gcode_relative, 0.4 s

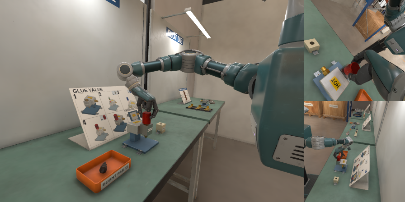R 497 -104 157, 0 0 -100, -94 -35 0, 31, tips 16 24 124, 24 71 125, 7 70 125, -10 43 56, -22 42 51. Base. Camera 157 413 339, 51 -84 -18, -85 -53 5

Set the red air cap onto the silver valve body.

G91 G1 X0.3 Y-1.6 Z-0.3 A-0.3 B-0.2 C-42.0 S16.7
